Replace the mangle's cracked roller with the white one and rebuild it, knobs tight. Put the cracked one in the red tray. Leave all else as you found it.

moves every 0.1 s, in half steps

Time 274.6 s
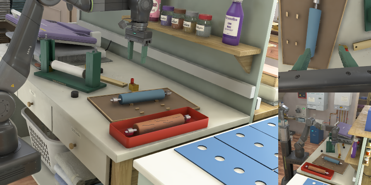C521 R511603605499600500433499574064e426534570

R570576458499548497500
R542568474499530497500
R516552488500512500500
R501526498
hold
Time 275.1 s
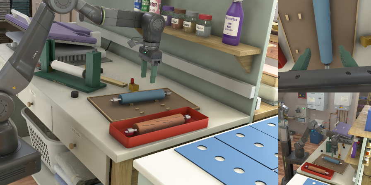C521 R521618599499600500452500588064e436539571

hold
R496498499
R496502499
R489520494
R482542490
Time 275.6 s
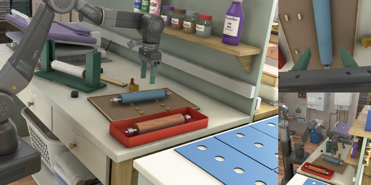C521 R520620599499600500452500588064e435539571

R478562489
R478572489501500498500
R485568493
R493554496
R498536499
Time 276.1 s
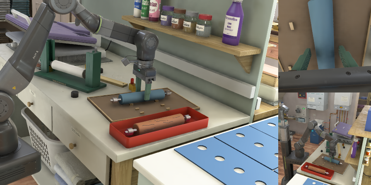C521 R517637597500600500452500588064e437540571

R500516500
R498504499
hold
hold
R498498499500500500460
R498498499500500500460
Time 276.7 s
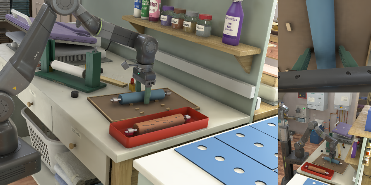C521 R517640597500600500452500588064e437540572

R498498499500500500460
R498498499500500500460
R498498499500500500460
R498498499500500500490
R498498499500500500490
R498498499500500500490
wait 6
R497498501
hold
R496498501
hold
hold
R496478501
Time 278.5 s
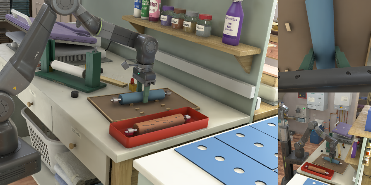C521 R517640597500600500452500588043e437540572

R495452503500498500500
R487418506500492500500
R474394515501484498500
R451392528499468497500
R432404541499454497500
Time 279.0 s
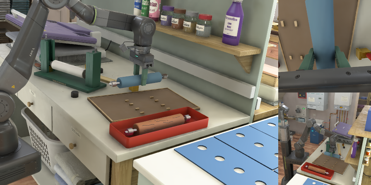C521 R511620600501600500441500581043e428534569

R423414549498446499500
R421416550498444499500
R419416549498444499500
R417418549498444499500
R416426551498442499500
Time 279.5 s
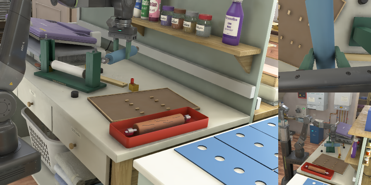C521 R491598613502600499409502541043e411528566

R413436554498440499500
R411448555497440501500
R411456555497440501500
R411466555497438501500
R408474557498438499500
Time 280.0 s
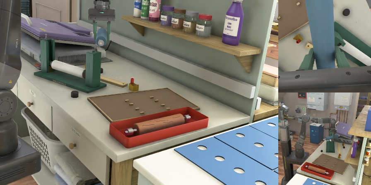C521 R467585628503600497401503486043e400525564

R408484557498440499500
R408488557497440501500
R410490557497440501500
R410494557497440501500
R413504554497442501500
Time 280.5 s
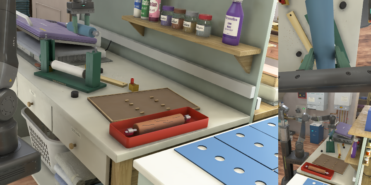C521 R443583643505600497424502435043e393525566

R422518546497448501500
R448544530497466501500
R477568514499484502500
R495566503
R499548497
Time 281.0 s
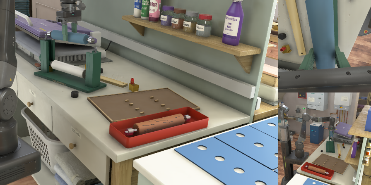C521 R432596651505600496444499417043e391526569

R499524496
hold
hold
R501494498
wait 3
R501496496
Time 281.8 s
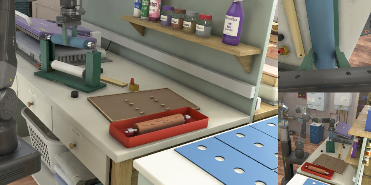C521 R432599651505600496444500417043e391526569

hold
hold
hold
R499498497
R501502498
R501506498
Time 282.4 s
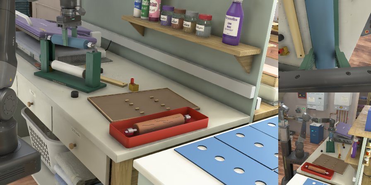C521 R432600650505600496444500417043e392526570

R501506498
R499506497
R499506497
R496504499
R496502499502500501500
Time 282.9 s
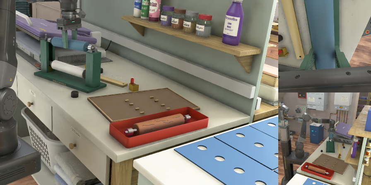C521 R432603651505600496444500417043e392526570

R496502499
R498504499503500503500
R498504499504500506500
R499504497504500506500
R499504497
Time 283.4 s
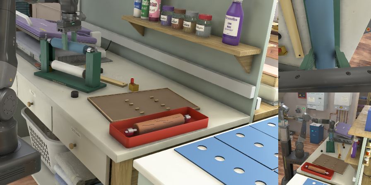C521 R431605651501600499444500417043e392526570

R501506496501500503500
R501504496
hold
hold
hold
R499512497
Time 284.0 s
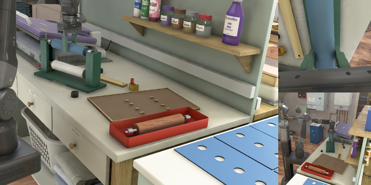C521 R431606651500600500444500417043e392526570

R499532497
R501546498
R501550498
R501544498
R499532497
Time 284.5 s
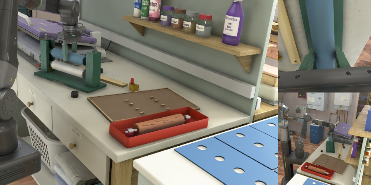C521 R431618651500600500444500417043e393527573

R499516496
R499508497
hold
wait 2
R499500497500500500521
hold
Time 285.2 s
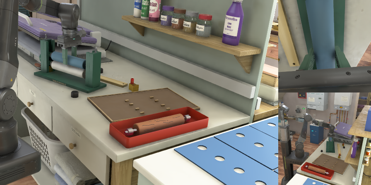C521 R431622651500600500444500417043e393527574

hold
hold
hold
R501498498
hold
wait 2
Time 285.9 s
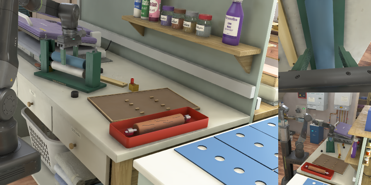C521 R431622651500600500444500417064e393527574

R501478498
R501454498
R499422497
R499402497
R499390497
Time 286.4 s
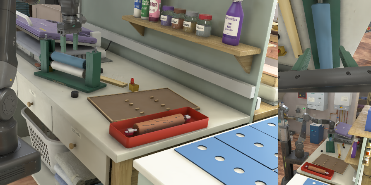C521 R431604651500600500444500417064e392526570

R505394497500502500479
R536416493500504500500
R572444485500508500500
R601476480500510500500
R616498479500512500500
